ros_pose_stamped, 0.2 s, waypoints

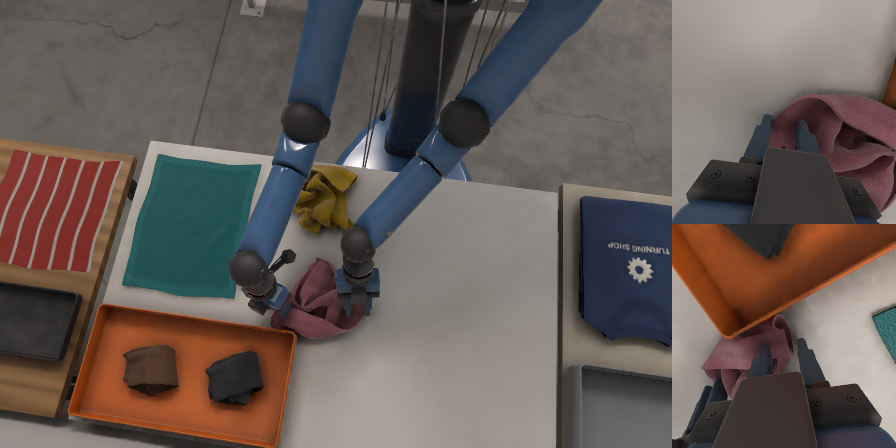R 676 -302 877, 17 16 -97, -32 -93 -21, 37. L 651 -114 861, 46 8 -89, 17 -99 0, 36. Base. Camera 833 -123 2039, -31 -6 -95, -14 99 -1
right_pose: {position: {x: 0.6761, y: -0.3020, z: 0.8765}, orientation: {x: -0.979, y: 0.168, z: -0.068, w: 0.095}}
right_gripper: {position: 0.0375}
left_pose: {position: {x: 0.6512, y: -0.1139, z: 0.8607}, orientation: {x: -0.967, y: -0.084, z: -0.239, w: 0.019}}
left_gripper: {position: 0.0357}
base: {forward: 0.0000, left: 0.0000, turn_left: 0.000}

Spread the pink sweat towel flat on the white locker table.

right_pose: {position: {x: 0.6764, y: -0.3003, z: 0.8760}, orientation: {x: -0.978, y: 0.168, z: -0.072, w: 0.104}}
right_gripper: {position: 0.0315}
left_pose: {position: {x: 0.6515, y: -0.1141, z: 0.8593}, orientation: {x: -0.967, y: -0.083, z: -0.239, w: 0.024}}
left_gripper: {position: 0.0297}
